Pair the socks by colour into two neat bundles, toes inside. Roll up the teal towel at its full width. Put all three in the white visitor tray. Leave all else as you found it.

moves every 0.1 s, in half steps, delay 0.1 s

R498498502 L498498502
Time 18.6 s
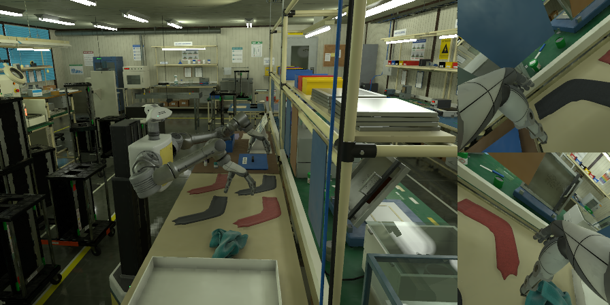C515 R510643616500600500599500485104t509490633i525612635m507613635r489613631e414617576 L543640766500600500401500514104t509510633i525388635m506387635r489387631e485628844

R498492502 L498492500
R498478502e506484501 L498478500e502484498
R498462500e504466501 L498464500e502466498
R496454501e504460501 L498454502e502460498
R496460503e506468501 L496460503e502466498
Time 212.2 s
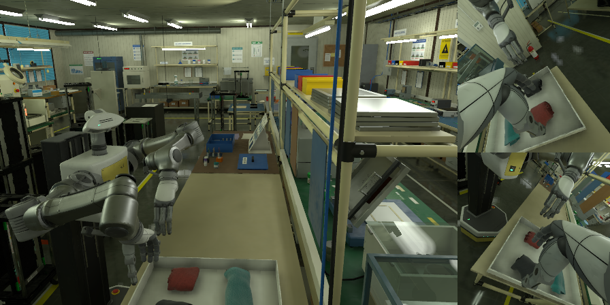C515 R438633453501600500515500599083t511502634i525601635m507600635r488601631e363600466 L443633516500600500498500600083t511499634i525400635m507399635r488399632e455579630

done
